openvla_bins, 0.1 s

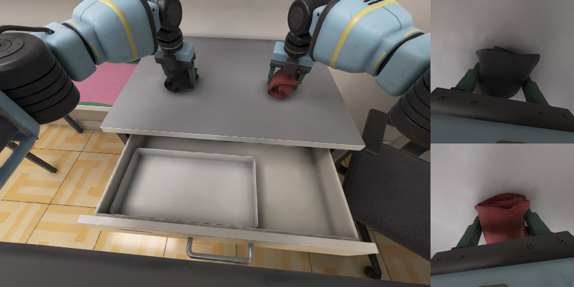R 222 -200 582, 5 43 90, 94 27 -18, 73. L -114 -217 597, 5 44 90, 97 20 -15, 72. Base. Head 5 55. Camera 504, 0 -57 -82

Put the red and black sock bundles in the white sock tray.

128 128 128 128 128 128 148 127 128 128 128 128 128 147 128 128 128 128 128
